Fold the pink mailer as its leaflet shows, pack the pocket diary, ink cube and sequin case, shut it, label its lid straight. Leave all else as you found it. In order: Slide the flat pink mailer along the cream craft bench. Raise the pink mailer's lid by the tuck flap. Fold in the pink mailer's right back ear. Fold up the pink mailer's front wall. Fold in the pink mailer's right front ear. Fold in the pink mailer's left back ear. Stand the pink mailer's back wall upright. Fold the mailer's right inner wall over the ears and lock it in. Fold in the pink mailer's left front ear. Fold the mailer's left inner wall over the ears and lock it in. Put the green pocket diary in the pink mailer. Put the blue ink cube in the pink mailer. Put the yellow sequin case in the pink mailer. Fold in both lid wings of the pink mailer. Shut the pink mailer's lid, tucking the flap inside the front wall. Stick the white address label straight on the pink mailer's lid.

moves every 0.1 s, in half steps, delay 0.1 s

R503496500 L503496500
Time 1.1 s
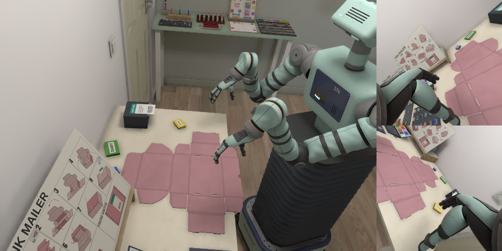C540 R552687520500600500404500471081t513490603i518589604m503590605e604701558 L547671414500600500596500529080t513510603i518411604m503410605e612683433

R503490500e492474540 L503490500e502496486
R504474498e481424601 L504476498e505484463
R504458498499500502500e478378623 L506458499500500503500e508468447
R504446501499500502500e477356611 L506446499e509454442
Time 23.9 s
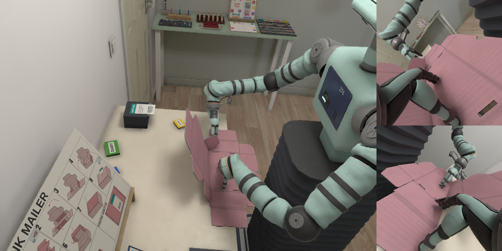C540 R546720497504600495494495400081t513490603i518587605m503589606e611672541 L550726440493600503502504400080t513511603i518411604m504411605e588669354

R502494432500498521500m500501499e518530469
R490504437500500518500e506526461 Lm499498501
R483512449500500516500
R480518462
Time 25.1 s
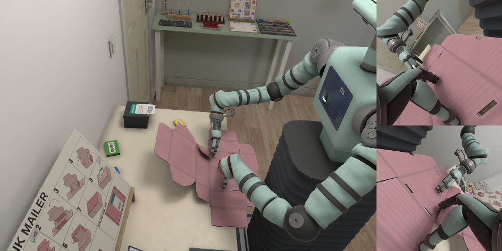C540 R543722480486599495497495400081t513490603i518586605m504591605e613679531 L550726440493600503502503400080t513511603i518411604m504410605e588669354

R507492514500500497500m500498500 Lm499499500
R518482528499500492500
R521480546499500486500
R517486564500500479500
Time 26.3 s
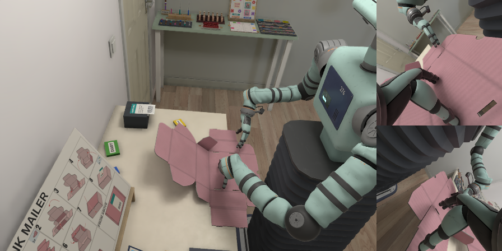C540 R575720488464593497496495400081t513490603i518587605m504590605e652680538 L550726440493600503502503400080t512511603i518411604m503410605e588669354

R584508443501508545500
R582510443501506545500
R572510451501506540500e608448439
R559508461501506533500 Lt502498501
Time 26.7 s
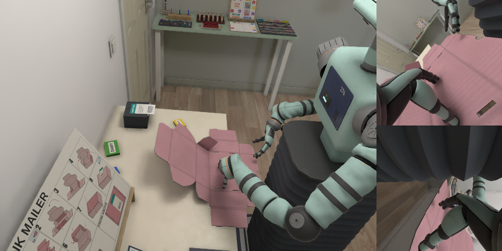C540 R592721476435576501492494401081t513490603i518587605m504590605e685675519 L550726440493600503502503400080t512510603i518411604m503410605e588669354

R536504475502502520500
R512500492501500508500
Lt503499500m501499501
hold
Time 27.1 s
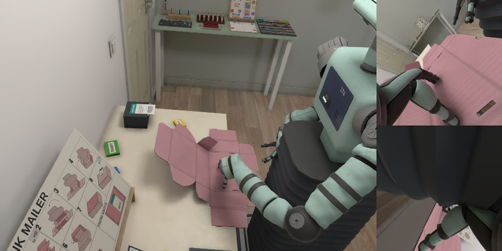C540 R598722472425567503490494401081t513490603i518587605m504590605e696668515 L550726440492600503502503400080t512510603i518411604m503410605e588669354

R497500500
hold
hold
R496500502
hold
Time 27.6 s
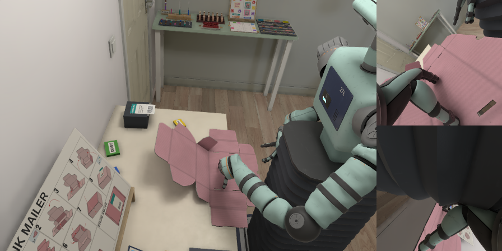C540 R598722471426567503491494401081t513490603i518587605m504590605e695669516 L550726440492600503502503400080t513511603i518411604m503410606e588669354

Lm500499500
Lt503497501
hold
Lt503496501m501500500
hold
L501512498498500499500t503495501
Lm500500501
Lt503495501
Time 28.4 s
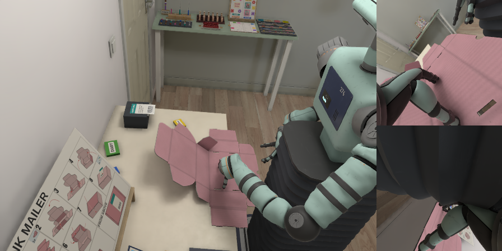C540 R598722472426567503491494401081t513490603i518587605m504590605e695669516 L550726440493600502502502400080t513510603i518411604m504409605e588669354

hold
L502512501t503496500m500501501
R497510500 Lt503497500m501502501
R494536501
R487556500 Lt504496501
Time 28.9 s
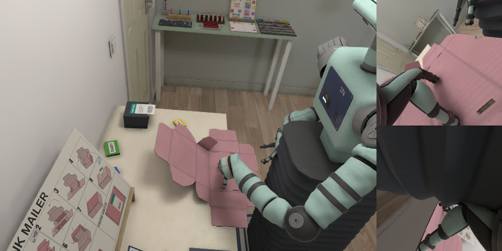C540 R598724471426567503491494401081t513490603i518587605m504590605e695669516 L550726439493600502501502400080t513510603i518411604m503409605e588669354

R482564500e457528517 Lm501503501
R474554499 Lt503495501
R465524502
R465486502 Lm500503502
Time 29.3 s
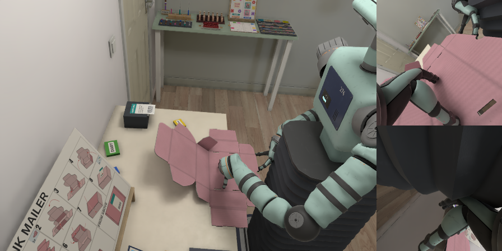C540 R593737471425567503491494401081t513490603i518587605m504590605e686675520 L550726440493600502501502400080t513511602i518411604m504410605e588669354

R479442500
R483414499499500492500e524496450 Lt502495501
R467412499497500472500
R451422503498500456500m497502500e433544480
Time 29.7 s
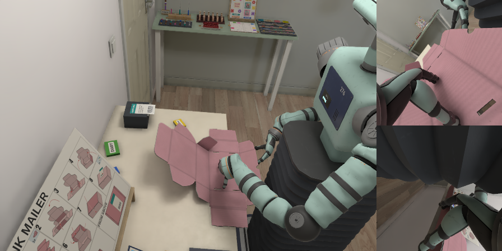C540 R588724471429571502491494401081t513490603i518587605m505588606e687676514 L550726440492600503501503400080t513510602i518411604m503410606e588669354

R435440506498502446500e379560516
R425460505498504446500m497504499e350556526 Lm501504501
R420482506499502457500m496504499e353538520
R424500504497502469500e376520514
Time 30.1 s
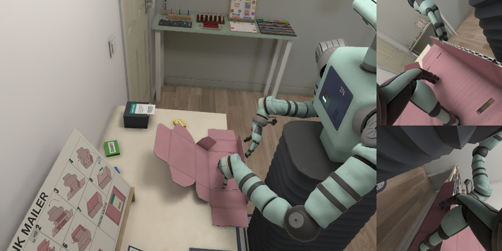C540 R575715472460592502489497401081t513490603i518587605m506588606e664687514 L550726440492600503502503400080t513510602i518411604m502409606e588669354

R438510503498502477500m495503499e408510507
R465510502m495502499 Lm502504501
R507496501499502504500 Lm503505500
R546486504500502518500
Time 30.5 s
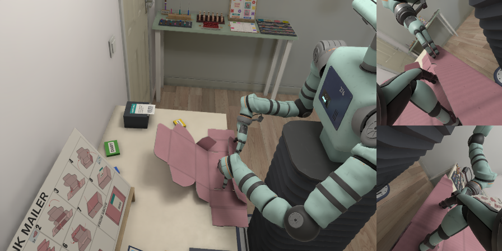C540 R566717472472596500489497401081t513490603i518587605m504591604e644690516 L550726440493600502502503400080t514510602i518411604m502409605e588669355

R569492514501502530500m497500501 Lt501495501
R573502528502502535500m499498501e639466493
R569516542503500534500e630454504 Lt500495501
R553526555503496518500m502498501e585456532 Lm502504502
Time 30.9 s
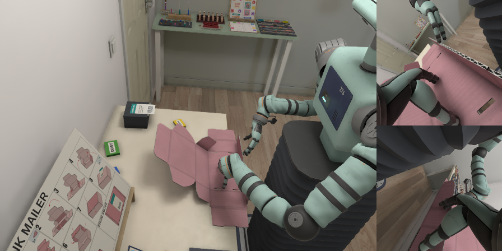C540 R581717478449586501489495401081t513490603i518587605m500591605e673683516 L550726440493600502502502400080t513510602i518411604m504411604e588669355

R527528567499492489500m503499500e510474569
R505528575497490466500m503499500e455486595
R494526579498488456500e431486598
R484518572498490462500
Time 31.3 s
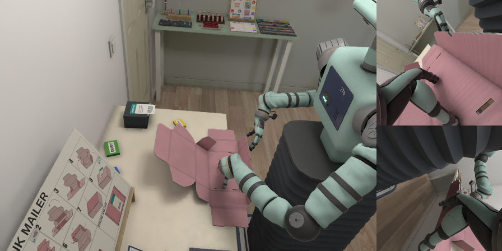C540 R585723491461592497495495400081t513490603i518587605m503590605e672679529 L550726440492600502502502400080t513510603i518411604m504411605e588669355

R460504550500496479500
R441494527501498490500 Lm500503502
R432490506499500492500
R432488488500500487500e414508506 Lm500502501
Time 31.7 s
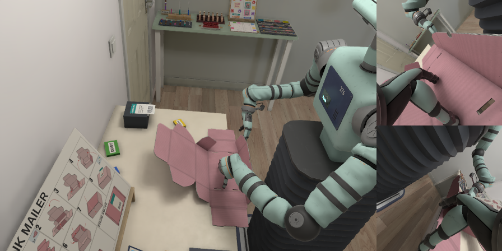C540 R576724501476597495498495400081t513490603i518587605m504590605e656677542 L550726440492600503502503400080t513510602i518411604m504411605e588669354

R439486470501500480500e405506499 Lm500502501
R449486452499500473500e403502494
R465488439499502470500m498500500e409500487
R483492433499502470500m498501500e426502480 Lm500501501
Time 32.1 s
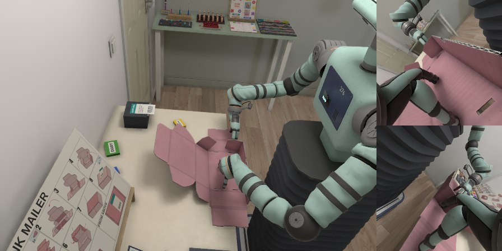C540 R565722493493600495497495400081t513490603i518587605m504589605e635678543 L550726440493600503502503400080t513510602i518411604m504411605e588669354

R501498436497500472500e448504478
R514504446498500477500e470506480
R522506458499500486500i500504499m501500500e491508482
R515502479 Lm499501501
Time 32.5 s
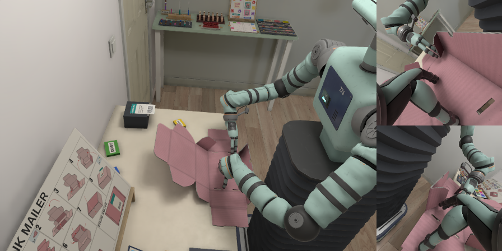C540 R566722480512599494496495400081t513489603i518586605m503589605e623679538 L550726440493600503501503400080t513510603i518411604m504411605e588669354

R498496509501500506500i500504499
R483484530501500511500 Lm499500501
R476464532500500513500
R475446524500500513500
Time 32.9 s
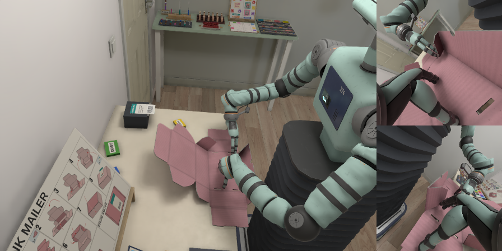C540 R565720482508600495496495400081t513489603i517590604m504589605e624678539 L550726440493600503501503400080t513510603i518411604m504411605e588669354

R480434509499500510500i500501500
R484432500501500506500e479482519
R490438497501500506500i501500500e478484513
R493454496e484486510
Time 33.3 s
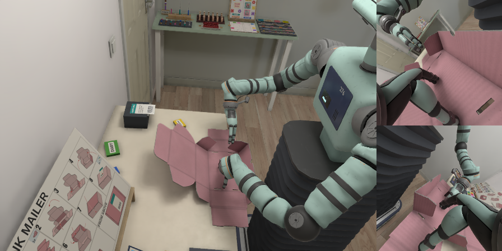C540 R560706484501600495496495400081t513489603i517590604m504589605e621674544 L550726440493600503501503400080t513510603i518411604m504411605e588669354

R496476499 Lm499499500
hold
Ri499500500
hold
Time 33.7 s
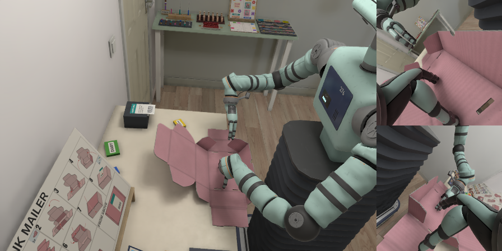C540 R559702484500600495496495400081t513489603i518589604m504589605e619672545 L550726440493600502501502400080t513509603i518411604m504411605e588669354

hold
hold
hold
Lm498499501
hold
hold
hold
Lm499498501
hold
hold
Lm499498500
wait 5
Lm499498500
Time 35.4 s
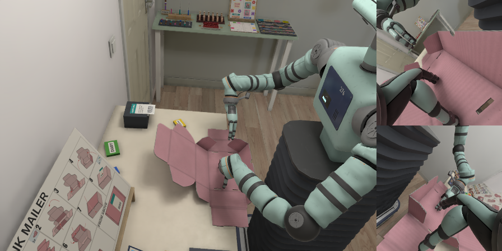C540 R559702484500600495496495400081t513489603i517589604m504589605e619672545 L550726440493600502501502400080t513509603i518411604m503411605e588669354

hold
hold
hold
hold
Lm499497501
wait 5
Lm499497500
hold
hold
hold
hold
Lm499497499
R496500489502500501500 L502504501t502496500
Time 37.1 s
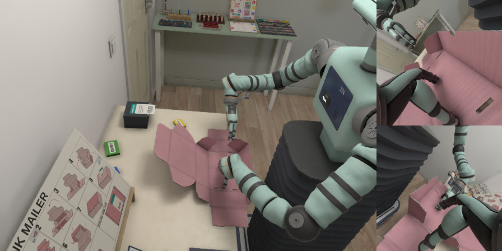C540 R560702484500600495496495400081t513489603i517589604m504589605e619672545 L550726440493600503501503400080t513509603i518411604m504411606e588669354

R491500467 L502488501
R486500442502502504500 L502474488m499498500
R483500418502504507500e470524446 L504470467501500498500t500502501m500501500
R483504408504502508500e467526433 L509478440503502497500t499504501m501502500
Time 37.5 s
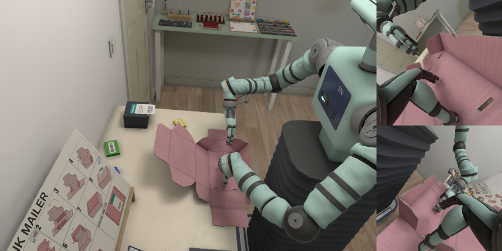C540 R556703475498600496495496400081t513489603i517589604m504589605e615674541 L550723438493600502501502400080t514505603i518411604m502408605e587668353

R485508406504502508500e467522431 L511488415503502497500
R486524423502502507500 L510492401501502496500t499502500
R492552457502502504500 L509494398502502494500m500501501
R497568482 L508494400502502494500t499501500
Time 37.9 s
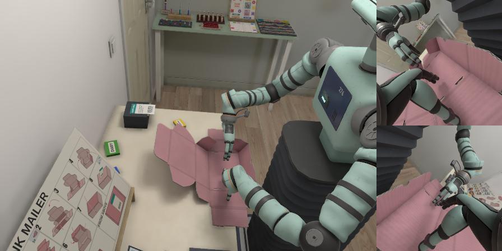C540 R553708457494600498494498400081t513489603i517589604m504589605e609679527 L552720419496600504500504400080t513510603i518411604m503410605e592662339

R501570496 L505494400501500496500
R503562503 L487496406501494496500
R503544503e517512483 L457500420501484496500
R502532501 L431504442501472498500
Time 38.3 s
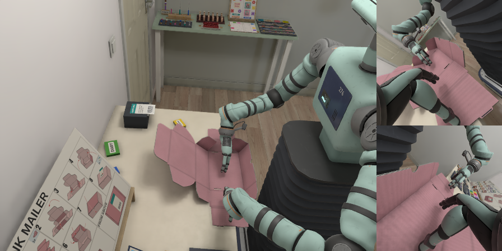C540 R552722456493600499494498400081t513489603i517589604m504589605e612682522 L550720398499600505503505400080t513511603i518411604m503410606e600655327

R502528501 L413504467500464503500
R500520503 L406504491499456507500
R502512504 L403502516499452510500
Rm499501501 L428506536501470506500
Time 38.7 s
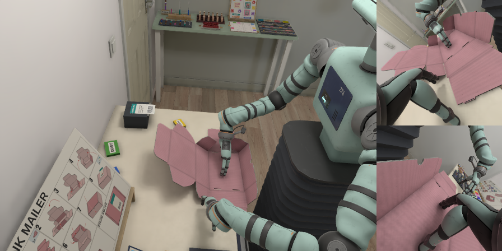C540 R552726455493600498494497400081t513489603i517589604m504589605e614684520 L531721392495600506532507405080t513511603i518411604m503410606e597656329

L471512554498502496500
L513514550499522486500
Rt501502501 L546510523499524476500
L567500507501528477500
